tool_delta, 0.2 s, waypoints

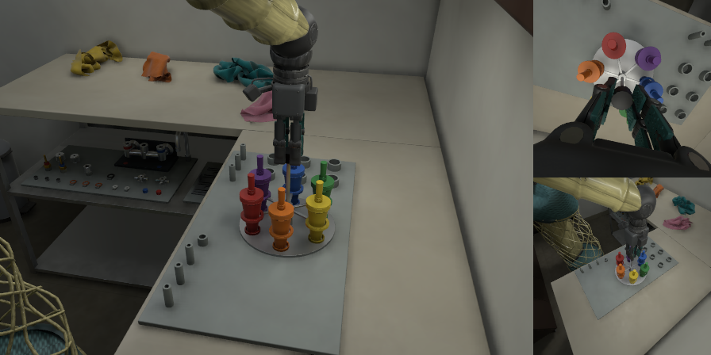R 43 433 797, 0 100 0, 18 0 98, 29. Camera 627, 0 53 85, 100 0 0

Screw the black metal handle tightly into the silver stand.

R500500500500500537471
